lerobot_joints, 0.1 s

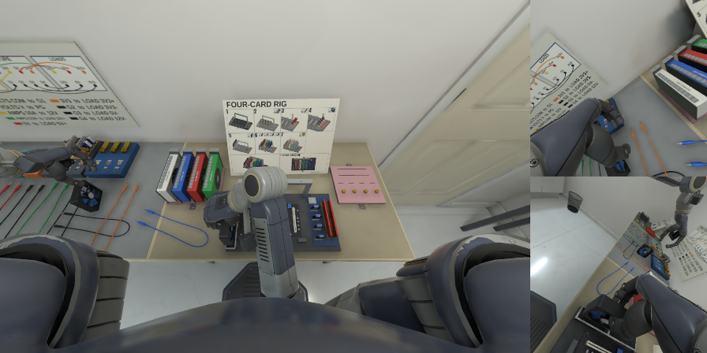R joints 78 -41 -110 114 -7 -108 -62, 261 117 145, 0 0 -100, 2 100 0, 20, tips 14 29 124, 24 63 125, 6 63 126, -10 43 56, -22 41 51. L joints 103 71 -71 92 81 -73 -17, 387 533 208, 0 0 -100, -100 0 0, 37, tips 15 -21 124, 24 -73 125, 7 -73 125, -10 -40 66, -22 -39 60. Torso joints 618. Base. Head 0 57. Camera 101 3 646, 54 0 -84, 0 -100 0
{"right_j1.pos": 78.4, "right_j2.pos": -40.6, "right_j3.pos": -109.9, "right_j4.pos": 114.0, "right_j5.pos": -6.6, "right_j6.pos": -107.9, "right_j7.pos": -62.5, "right_grip.pos": 20, "right_thumb_x.pos": 14.4, "right_thumb_y.pos": 28.5, "right_thumb_z.pos": 124.3, "right_index_x.pos": 24.0, "right_index_y.pos": 62.9, "right_index_z.pos": 125.4, "right_middle_x.pos": 6.0, "right_middle_y.pos": 63.3, "right_middle_z.pos": 125.7, "right_ring_x.pos": -10.3, "right_ring_y.pos": 42.7, "right_ring_z.pos": 56.2, "right_little_x.pos": -21.9, "right_little_y.pos": 41.4, "right_little_z.pos": 51.0, "left_j1.pos": 103.3, "left_j2.pos": 71.2, "left_j3.pos": -71.3, "left_j4.pos": 92.4, "left_j5.pos": 81.3, "left_j6.pos": -73.0, "left_j7.pos": -16.8, "left_grip.pos": 38, "left_thumb_x.pos": 14.8, "left_thumb_y.pos": -21.2, "left_thumb_z.pos": 124.4, "left_index_x.pos": 23.9, "left_index_y.pos": -72.8, "left_index_z.pos": 125.3, "left_middle_x.pos": 6.6, "left_middle_y.pos": -73.0, "left_middle_z.pos": 125.2, "left_ring_x.pos": -9.9, "left_ring_y.pos": -39.8, "left_ring_z.pos": 65.8, "left_little_x.pos": -21.6, "left_little_y.pos": -38.8, "left_little_z.pos": 59.8, "t1.pos": 618.1, "forward.pos": 0.0, "left.pos": 0.0, "turn_left.pos": 0.0, "pan.pos": -0.1, "tilt.pos": 57.3}

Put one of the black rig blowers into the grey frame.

{"right_j1.pos": 77.2, "right_j2.pos": -38.7, "right_j3.pos": -107.9, "right_j4.pos": 113.1, "right_j5.pos": -4.8, "right_j6.pos": -106.7, "right_j7.pos": -63.3, "right_grip.pos": 5, "right_thumb_x.pos": 16.6, "right_thumb_y.pos": 49.3, "right_thumb_z.pos": 117.4, "right_index_x.pos": 22.4, "right_index_y.pos": 52.6, "right_index_z.pos": 122.2, "right_middle_x.pos": 5.5, "right_middle_y.pos": 52.1, "right_middle_z.pos": 121.2, "right_ring_x.pos": -10.4, "right_ring_y.pos": 43.0, "right_ring_z.pos": 56.1, "right_little_x.pos": -21.3, "right_little_y.pos": 41.0, "right_little_z.pos": 51.3, "left_j1.pos": 103.3, "left_j2.pos": 71.2, "left_j3.pos": -71.3, "left_j4.pos": 92.4, "left_j5.pos": 81.3, "left_j6.pos": -73.0, "left_j7.pos": -16.9, "left_grip.pos": 38, "left_thumb_x.pos": 14.9, "left_thumb_y.pos": -21.1, "left_thumb_z.pos": 124.4, "left_index_x.pos": 23.9, "left_index_y.pos": -72.9, "left_index_z.pos": 125.3, "left_middle_x.pos": 6.5, "left_middle_y.pos": -73.1, "left_middle_z.pos": 125.2, "left_ring_x.pos": -9.9, "left_ring_y.pos": -39.8, "left_ring_z.pos": 65.7, "left_little_x.pos": -21.3, "left_little_y.pos": -38.7, "left_little_z.pos": 59.8, "t1.pos": 618.1, "forward.pos": 0.0, "left.pos": 0.1, "turn_left.pos": 0.0, "pan.pos": -0.2, "tilt.pos": 57.2}
